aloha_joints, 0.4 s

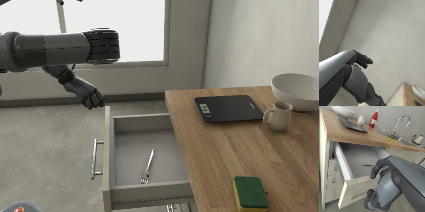R joints 76 70 -91 131 -122 115 -6, 380 -266 893, 26 -19 -95, -5 -98 18, 14, tips 17 25 108, 26 68 109, 6 44 75, -13 40 66. L joints 40 66 -18 109 -95 35 -113, 583 67 1212, 18 -92 -36, -98 -13 -17, 96, tips 17 13 122, 29 -106 124, 6 -107 125, -18 -107 121. Torso joints 622. Camera -255 -1038 1487, 69 51 -52, 61 -79 2
[0.706, 1.158, -0.318, 1.901, -1.665, 0.617, -1.972, 1.00, 0.017, 0.013, 0.122, 0.029, -0.106, 0.124, 0.006, -0.107, 0.125, -0.018, -0.107, 0.121, 1.326, 1.226, -1.581, 2.291, -2.124, 2.006, -0.112, 0.14, 0.017, 0.025, 0.108, 0.026, 0.068, 0.109, 0.006, 0.044, 0.075, -0.013, 0.040, 0.066, 0.622]

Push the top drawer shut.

[0.705, 1.157, -0.320, 1.904, -1.669, 0.616, -1.969, 1.00, 0.017, 0.013, 0.122, 0.029, -0.106, 0.124, 0.006, -0.107, 0.125, -0.018, -0.107, 0.121, 1.493, 0.827, -1.883, 2.047, -1.989, 1.890, 0.107, 0.14, 0.017, 0.025, 0.108, 0.026, 0.068, 0.109, 0.006, 0.044, 0.075, -0.013, 0.041, 0.066, 0.624]
